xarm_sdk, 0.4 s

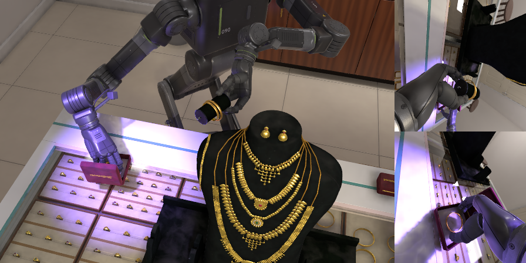R 279 -588 37, 1 1 -100, 99 11 1, 65, tips 16 5 124, 24 86 125, 6 85 125, -10 41 60, -21 40 55. L 418 -278 265, 27 -96 0, -48 -13 87, 36, tips 15 -21 124, 24 -72 125, 7 -73 125, -10 -43 56, -22 -42 51. Camera 1152 -802 1111, -58 35 -73, 51 86 1
right.set_servo_cartesian([278.5, -588.1, 37.2, 179.2, -0.6, 96.6])
right.set_gripper_position(577)
right.move_thumb(15.8, 5.2, 124.4)
right.move_index(23.9, 85.7, 124.9)
right.move_middle(6.4, 85.2, 125.1)
right.move_ring(-10.2, 41.5, 60.5)
right.move_little(-21.3, 40.4, 54.8)
left.set_servo_cartesian([417.7, -278.3, 264.9, 89.7, -30.0, 15.7])
left.set_gripper_position(320)
left.move_thumb(14.6, -21.2, 124.1)
left.move_index(24.1, -72.0, 125.2)
left.move_middle(6.9, -72.6, 125.0)
left.move_ring(-10.3, -42.9, 56.2)
left.move_little(-21.9, -41.5, 50.6)

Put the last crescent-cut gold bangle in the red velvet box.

right.set_servo_cartesian([309.5, -534.5, 97.2, 176.0, -16.9, 96.8])
right.set_gripper_position(586)
right.move_thumb(15.2, 6.4, 124.4)
right.move_index(23.9, 87.7, 124.8)
right.move_middle(6.4, 87.4, 125.1)
right.move_ring(-10.2, 40.3, 64.3)
right.move_little(-21.6, 40.3, 58.2)
left.set_servo_cartesian([417.6, -277.8, 265.2, 89.5, -30.0, 15.7])
left.set_gripper_position(186)
left.move_thumb(19.0, -57.2, 111.0)
left.move_index(21.7, -53.6, 119.9)
left.move_middle(6.4, -55.4, 118.8)
left.move_ring(-10.6, -42.4, 56.0)
left.move_little(-21.5, -41.6, 50.5)
